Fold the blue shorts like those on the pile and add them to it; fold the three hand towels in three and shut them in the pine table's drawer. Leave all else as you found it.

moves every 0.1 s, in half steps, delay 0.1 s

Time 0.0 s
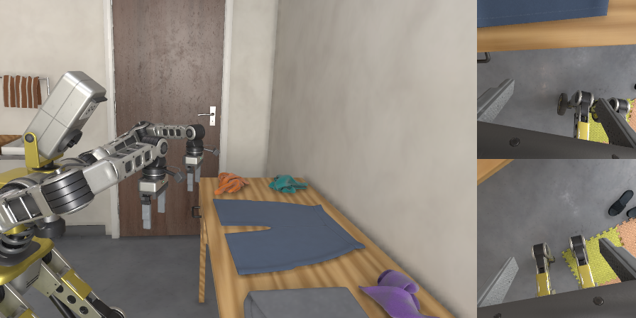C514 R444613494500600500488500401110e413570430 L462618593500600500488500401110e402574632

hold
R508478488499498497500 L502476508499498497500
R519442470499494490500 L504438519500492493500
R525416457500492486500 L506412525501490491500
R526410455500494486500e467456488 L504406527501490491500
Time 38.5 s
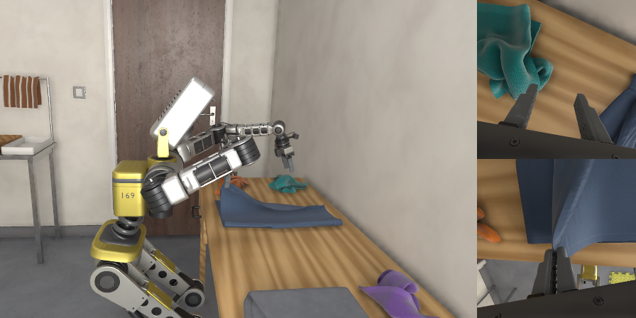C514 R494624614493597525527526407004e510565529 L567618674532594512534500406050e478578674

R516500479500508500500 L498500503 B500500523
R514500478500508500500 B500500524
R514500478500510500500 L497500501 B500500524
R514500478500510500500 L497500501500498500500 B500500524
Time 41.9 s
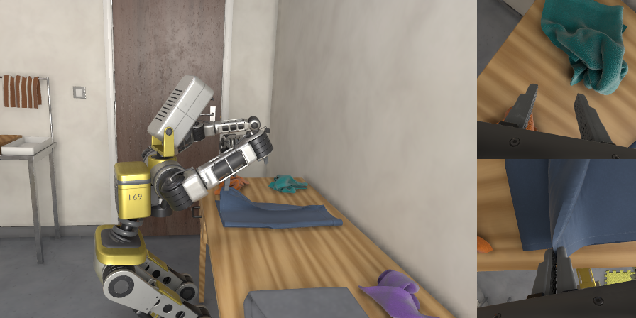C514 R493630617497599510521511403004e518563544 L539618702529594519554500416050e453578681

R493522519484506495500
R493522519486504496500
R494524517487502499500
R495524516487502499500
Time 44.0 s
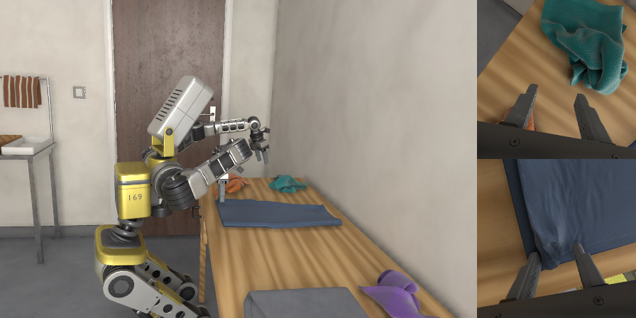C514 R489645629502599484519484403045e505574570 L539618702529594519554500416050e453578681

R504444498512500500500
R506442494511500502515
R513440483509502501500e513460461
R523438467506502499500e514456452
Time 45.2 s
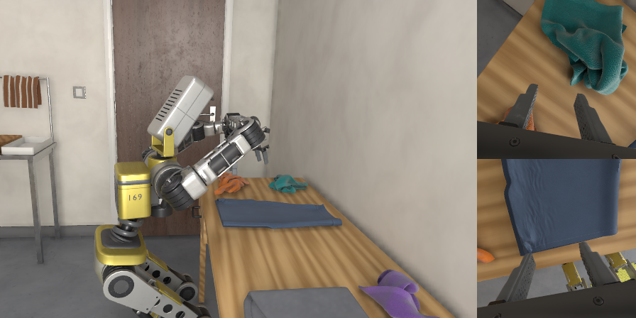C514 R502604610505600498516497401060e513553540 L539618702529594519554500416050e453578681

R526436460502502497500e494474454
R526436460502502497500e496478457
R527436461504502498500e496482457
R525442464
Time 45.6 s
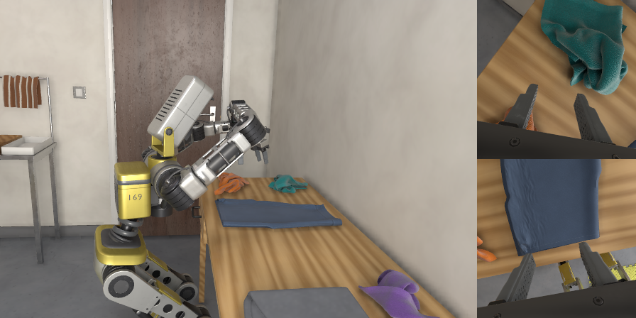C514 R509589600508600501515500401060e512548530 L539618702529594519554500416050e453578681

R515464476501500498500
hold
hold
hold
R500500500
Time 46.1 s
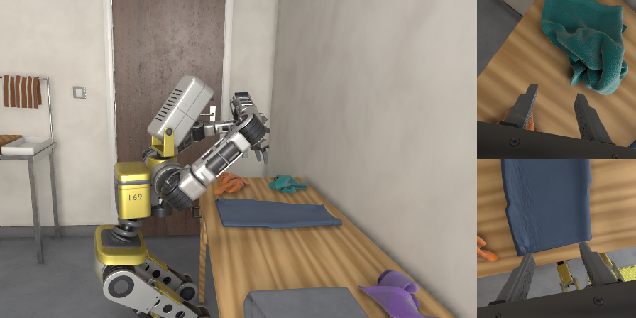C514 R510586598508600501515500401060e512547527 L539618702529594519554500416050e453578681

B500500499
B500500489
B500500471
R501500498 L502500497 B500500455
L503500495 B500500446
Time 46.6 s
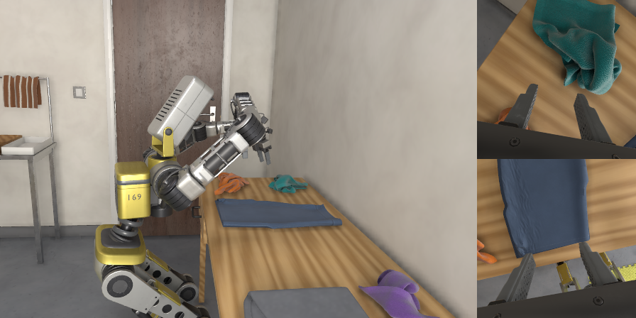C514 R511586593508600500510500400060e509547521 L547618696530594517549500413050e462578679

B500500448
B500500459
B500500477
L500500504
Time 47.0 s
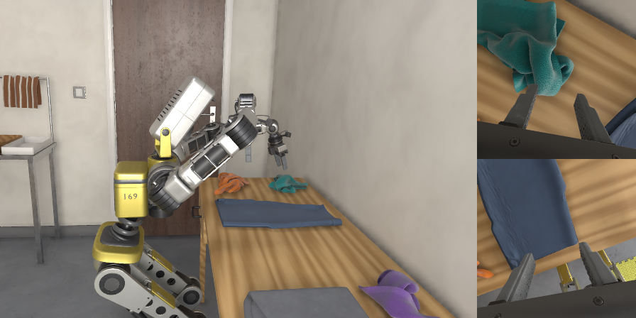C514 R515586581508600499496500400060e503547511 L564618677532594513537500407050e476578673

L497500505
hold
hold
hold
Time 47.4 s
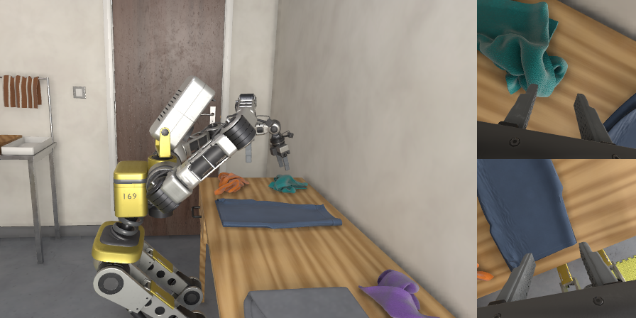C514 R515586581508600499496500400060e503547511 L564618677532594513537500407050e475578674

R494510498500510500492 L474500488502514504503
R490522496502518501500 L448500477502528508500
R488526497501522503500 L437500472501534510500
R488526497501524503500 L438500470502534511500
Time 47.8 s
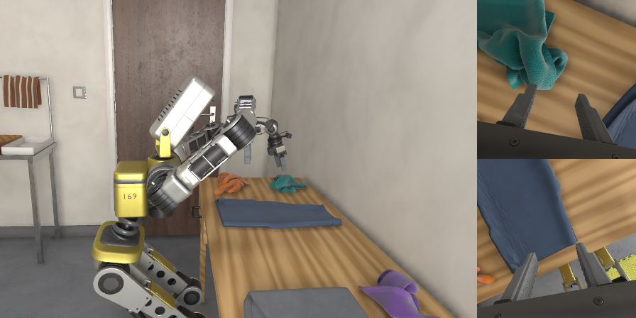C514 R514589580508600499487500401052e503548510 L557618674530595510524502403053e469578679

R488524497502522501500 L436502471502532511500
R489524495502522501500 L436500471502532511500e462498523
R489524495501522503500 L437500472502534511500e464498520
R489524495501522503500 L440500471502534511500e465500518
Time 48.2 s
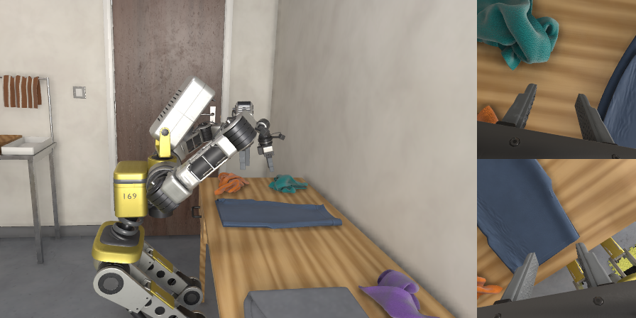C514 R511594579506600499470500405052e503548508 L543618667525597505499505400053e461579684

R488524497502522501500 L439500473501534510500
R488526497502522501500 L437500472501532510500
R488526497502522504500 L437502472502532511500
R489524495502524504500 L437500472502534511500
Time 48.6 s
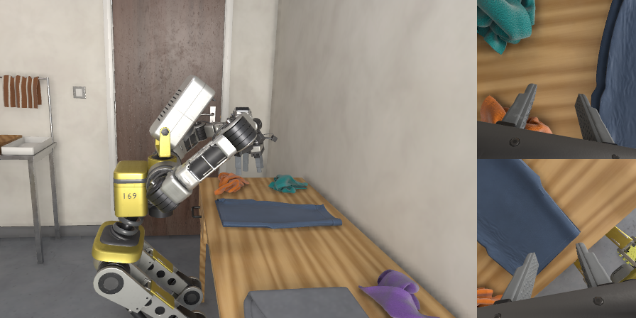C514 R508600579504600499455501411052e504548507 L530618661518598501474506404053e454580687

R489524495502524501500 L437500472502534511500
R488524497502522501500e493494496 L437500472502532511500
R488524497501522503500 L439500473502532508500
R489524495501522503500 L439500473501534510500e477500507
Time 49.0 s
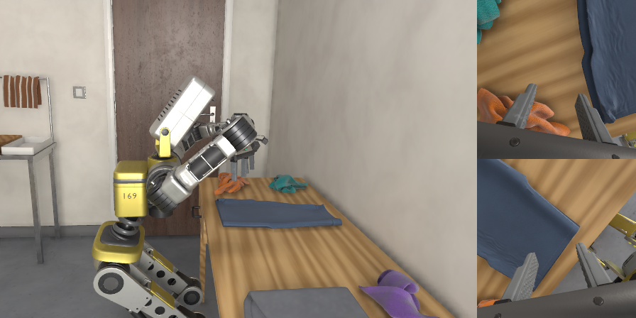C514 R506605578502600499440501420052e503547506 L516618655511599500450505413053e448581690

R488526497501522503500 L438500475502534511500e478496505
R489526495502522501500 L436500474502532511500
R488524497502522501500 L436500474502532511500
R490526496502522501500 L442502472504532509500
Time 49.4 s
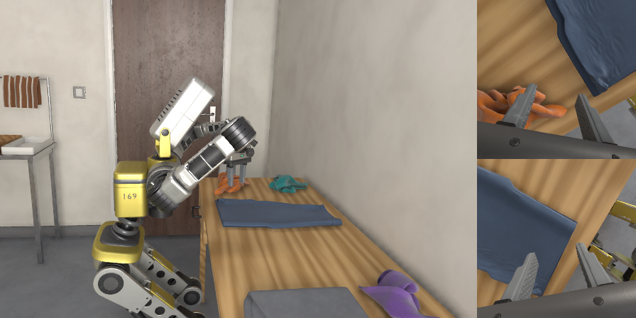C514 R503610577501600500427501432052e503547505 L503618649504600499430502429053e444581691

R490536494501526503500 L456516472501532506500
R491544492500530500500 L472530470501532503500
R491548492500532500500 L477536469499532502500
R489548491500532500500e495494504 L480536468499532502500
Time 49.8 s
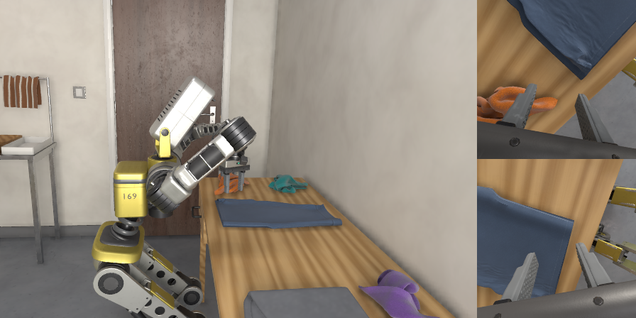C514 R501620575500600500413500451052e503547505 L493623642500600500413500451053e443583691

R490548489500532500500 L480538468500532500500
R492548490500532500500 L479538470500532500500
R492548490500532500500 L479538470499532502500
R491544492500530500500 L481534471500530500500
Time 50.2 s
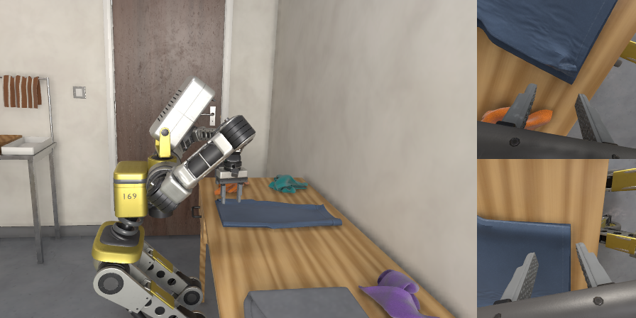C514 R499631573500600500404500473052e502547507 L489631635500600500404500473053e445585691

R494528494500518500500 L488520481500520500500
L497506493
hold
R500498500500500500500
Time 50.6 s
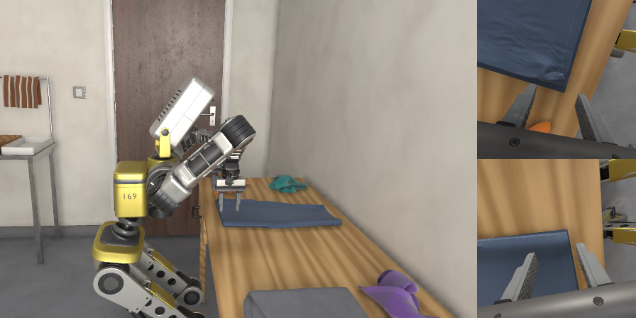C514 R498634572500600500402500481052e503547508 L487634633500600500402500482053e446585691

R500502500 L500502500
R499516502 L499516497
R499530502500502500500 L499530497e499502502
R499534502 L500536496498500499500
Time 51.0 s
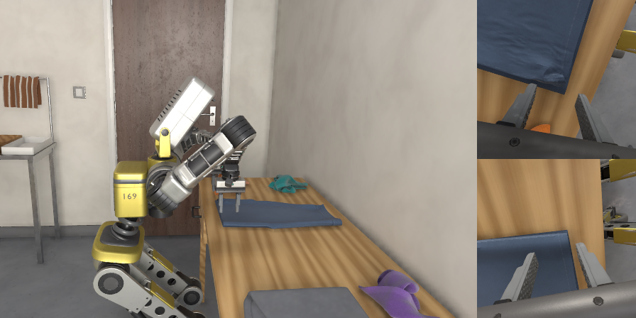C514 R498637572500600500402500482052e503548509 L487637632499600500402499481053e446586691

R497534501e505504518 L500536496
R497536501500502500500e506504520 L499536494
R497534501e505506518 L499534494
R497522501 L500520496
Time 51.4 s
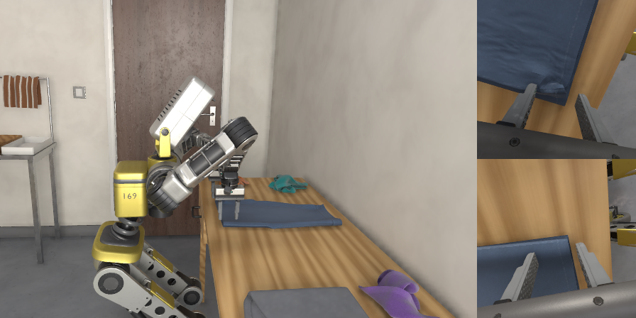C514 R498645573500600500401500483052e505549514 L487645631500600500402500481053e447588691

L500508500
L500500500
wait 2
R500502500 L500502500
R502504501 L500506500
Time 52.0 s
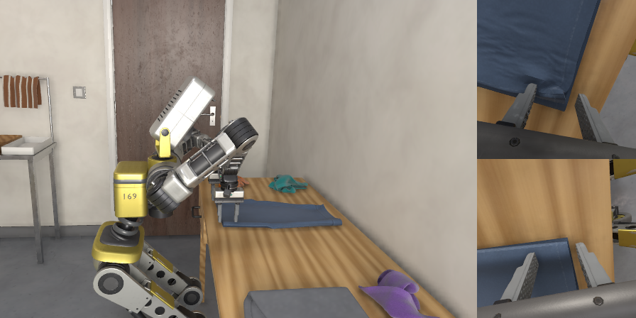C514 R497646573500600500401500483052e505549514 L487646631500600500402500482053e447588691

R500506500 L500508500
R500506500 L500508500
R500506500 L500506500
R500506500 L500506500
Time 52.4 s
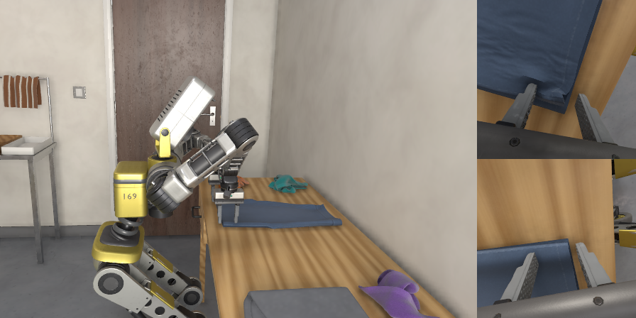C514 R497647573500600500401500483052e505550515 L487648631500600500402500482053e448589691

R500504500 L500506500
L500508500
R500502500 L500508500
R500504500 L499506502
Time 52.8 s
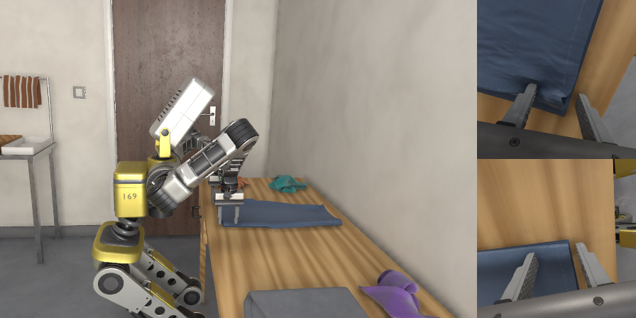C514 R497648573500600500401500483052e505550515 L487649631500600500402500482053e448589691

L499506502
R500502500 L500508500
R500504500
R500506500
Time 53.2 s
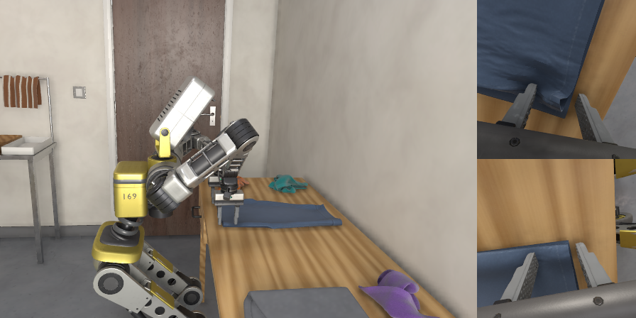C514 R497649573500600500401500483052e506550516 L487650631501600500402501482053e448590692

hold
R502502501
R502502501
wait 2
R500500500502500501491 L499508502499498502490
hold
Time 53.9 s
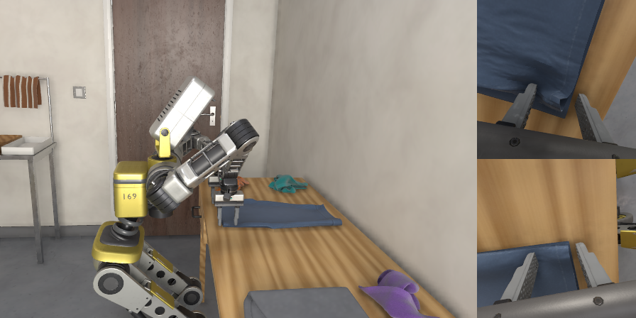C514 R497649573500600500401500483052e506551516 L487650631501600500402501481053e447590692

R500502500 L497506501
hold
R500504500498500499490 L497508501501500503490
hold
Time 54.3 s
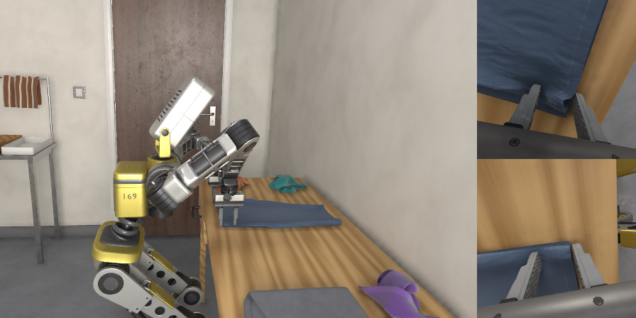C514 R497649573500600501401500483034e506551516 L488650631502600499402502481034e447590692

R500504500499500502497 L496506500500500504497
hold
L497508501
hold
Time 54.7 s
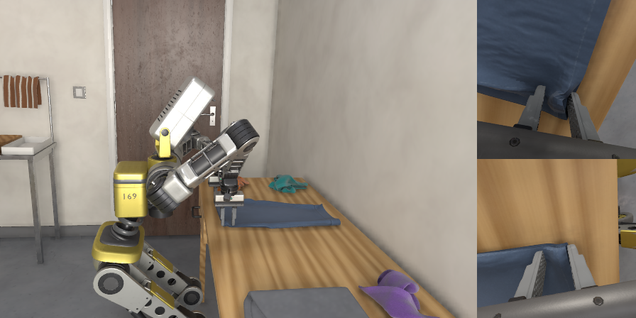C514 R497650573500600500401500483031e506551516 L488650631501600499402501481031e447590692

R498506499500500500490 L497508501501500503490
hold
L496506500
hold
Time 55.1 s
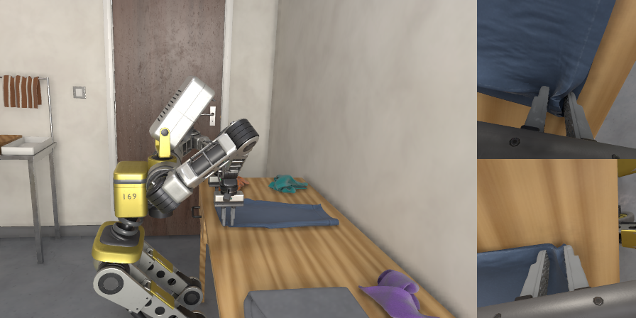C514 R498650573501600501401501483021e506551516 L488649631501600500402501481022e447590692

R498506499499500502490 L496508500501502503490
hold
L497508501499500502497
hold
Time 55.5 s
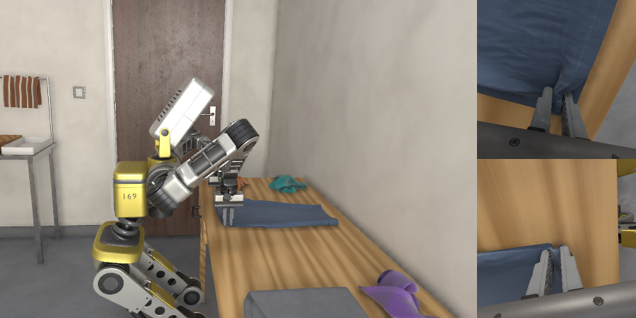C514 R497650573501600501401501483013e506551516 L488650631502600500402502481013e447590692

R501506498499500502494 L497506501501500503494
R501506498499500502494 L497506501500500504494
L497508501501500503494
L497508501501500503494
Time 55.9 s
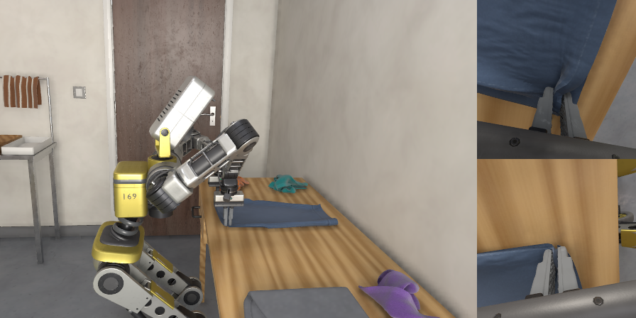C514 R497650573500600501401500483006e506551516 L488649631501600500402501481011e447590692

L497508501501500503494
hold
hold
hold
L497506501
hold
L500508500
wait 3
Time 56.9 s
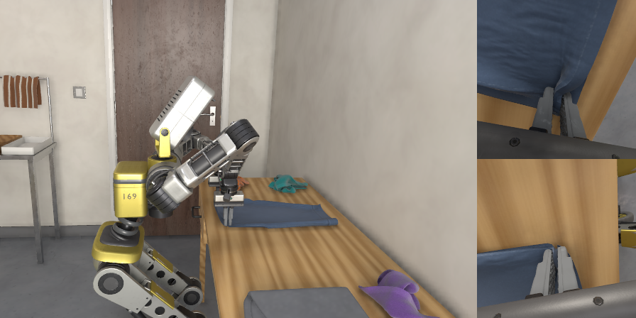C514 R497650573500600501401500483006e506551516 L488649631501600500402501481011e448590691

hold
hold
L497506501
hold
hold
L500508500
hold
hold
hold
hold
R498508499
hold
R499506497
hold
hold
L499506502
hold
hold
L500508500
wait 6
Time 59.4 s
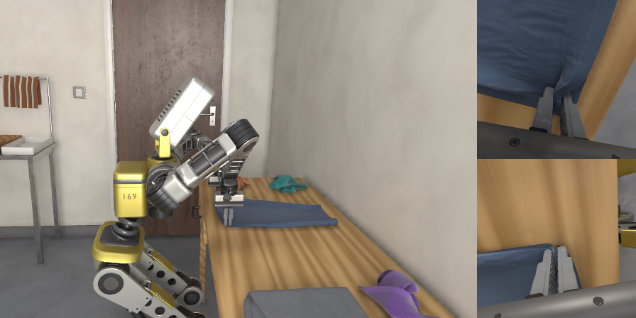C514 R497650573500600501401501483006e506551516 L488649631501600500402500481011e448590691

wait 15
R507494500 L506494502
R516482501 L515484502
R522476502499500502490 L521476504
R522472502 L522472502
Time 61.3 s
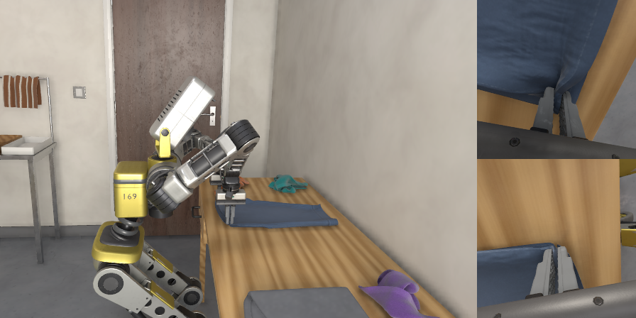C514 R500646573500600500401500483005e506551513 L490646632500600500402500481007e449589691

R521472504 L521472504
R519472503 L521472504
R519472503 L521472504
R521472504498500499500 L521472504
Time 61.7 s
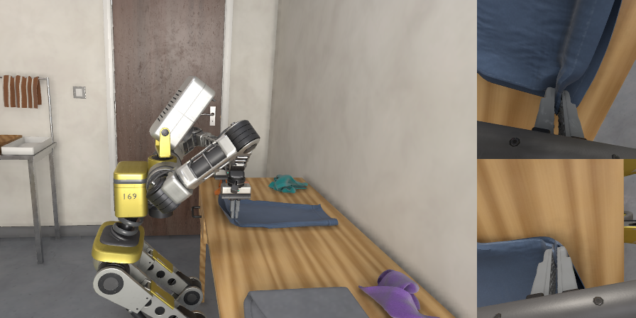C514 R505640574500600500401500483005e506551510 L495640632500600500402500481007e451586690

R521472504 L521472504500502500500
R519474503 L518474502
R512484500 L512484500
hold
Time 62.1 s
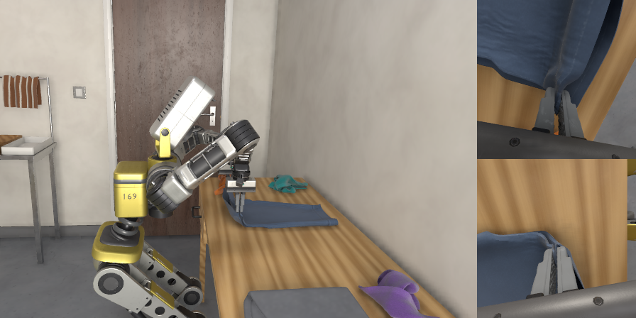C514 R508635574500600499401500483005e506550509 L498635633500600500402499482007e453584689

hold
hold
hold
R515486502 L515486502
R530470505 L532470506
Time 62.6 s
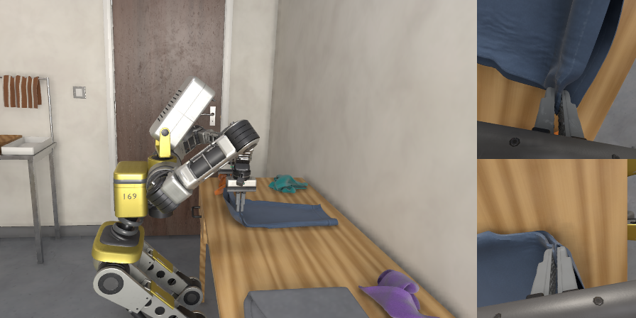C514 R509634575500600499401500483005e506550509 L499634633500600500402500482007e454584689

R537464505 L539464506
R537464505 L537464505e519476486
R537464505 L537464505
R537464505e499496502 L537464505
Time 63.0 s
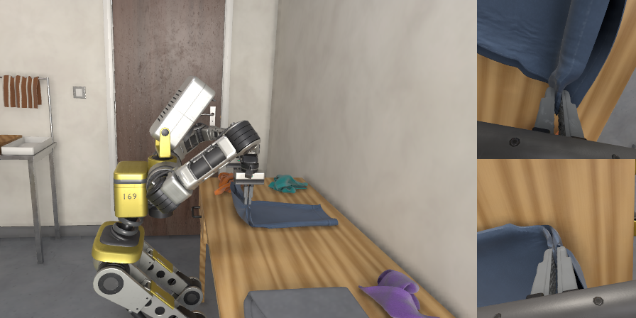C514 R518626576500600499401500483005e506551508 L508626634499600500402499482007e458580686

R536464506e498496503 L539464506
R538466508e500500504 L539466506501498498500
R543472506501498498500e504504509 L543472506
R550478508e507508512 L550478508502500497500
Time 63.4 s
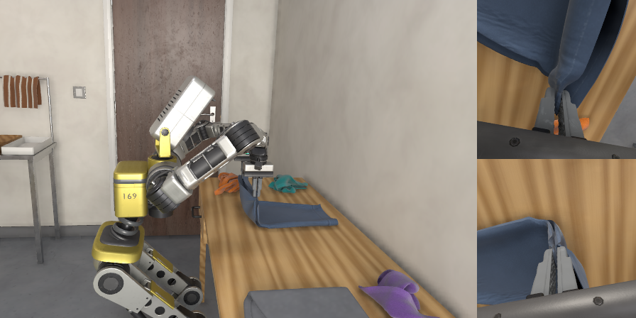C514 R526619577500600500402500483005e506551509 L516619636500600500402500481007e463576682

R554482508501500498500e506508516 L554482508500500496500
R554482508500500496500e507510519 L556482509500500496500
R554480508500500496500e509510520 L555480511500500496500
R554484508500500496500 L553484510500500496500
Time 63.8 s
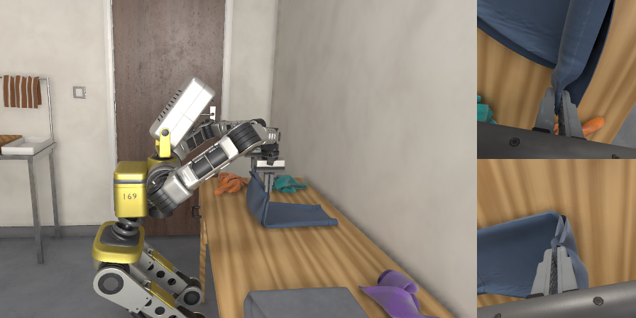C514 R539614579502600501402502483005e508553513 L530614638503600500402503481007e469574678

R554498508502500494500 L554498508502500494500
R556512509501500491500 L554512508503500492500
R556518509502500489500 L556518509502500489500
R556520509502500489500 L556520509502500489500
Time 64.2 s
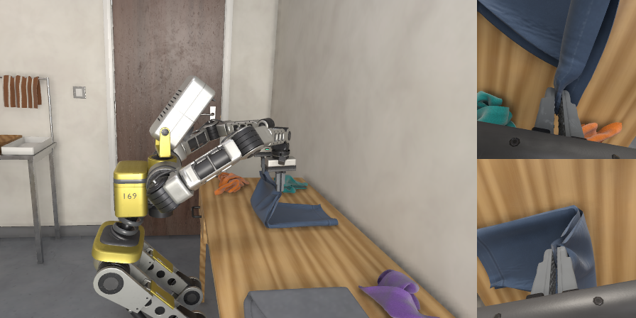C514 R550616581507600501402508483005e510557518 L540616640507600501402508481007e474575674

R556520509502500489500 L556520509502500489500
R554520508501500491500 L554520508502500489500
R548524507499500490500 L548524507501500491500
R543530506499500490500 L542528508503500492500
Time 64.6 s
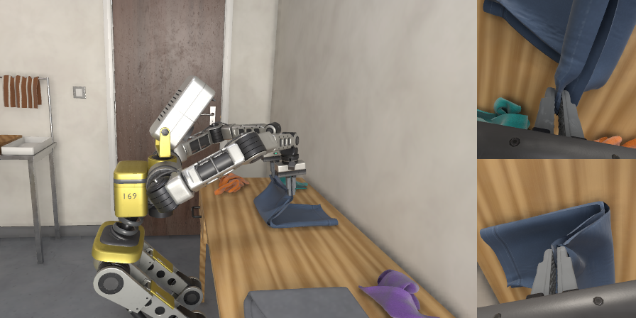C514 R562621583515599502403515483005e513562522 L552621642515599503403515481007e479578670

R541532507499500490500 L538532508503500492500e515508488
R539532506499500490500 L539532506501500491500
R537532505498500489500 L539532506500500493500
R540532504498500489500 L538532508502500494500
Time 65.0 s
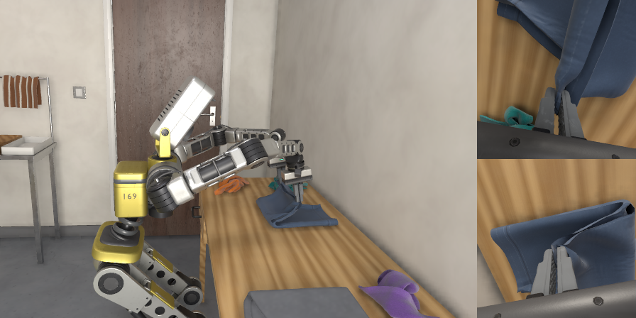C514 R570628584521598501404521483005e515567527 L560627643519598503404520481007e482581668

R539532506498500489500 L538532508503500492500
R537528505499500490500 L536530506503500492500
R522518502500498493500 L521520504500500496500
L507506500
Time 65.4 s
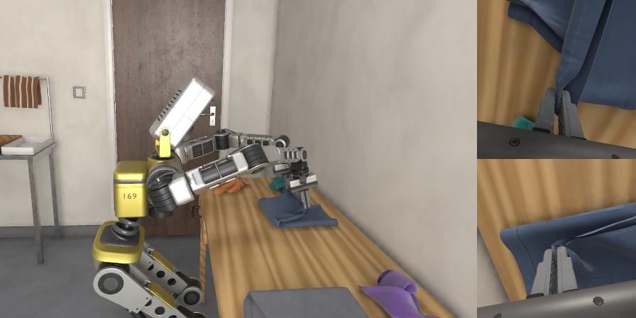C514 R577634586527596500405527482005e516572530 L567634644523597504405524482007e486584665

R500498500
hold
hold
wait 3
R509510501502500501500 L506510502
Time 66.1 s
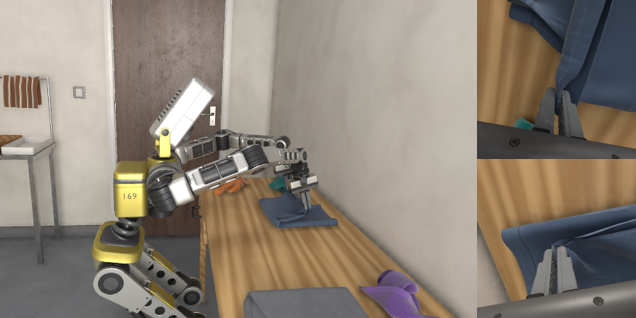C514 R577633586528596500405527482005e516572530 L567633644524597504405524482007e486584665

R515518502506502502500 L515520502
R518524505508502503500 L519526503501500503500
R518522505508500503500 L518522502
R518522505508500503500 L518522502499500502500
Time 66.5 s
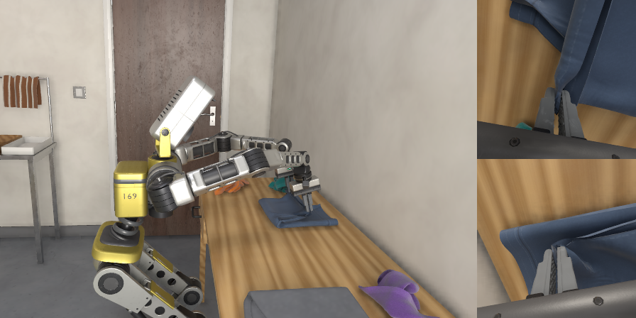C514 R580637586526597504405526484005e518577531 L570637645522597504404523482007e489587662

R518522505508500503500 L518524502499500502500
R517522506508500503500 L518524502
R516520505508500503500 L516522501
R511512502 L512512500500500500500
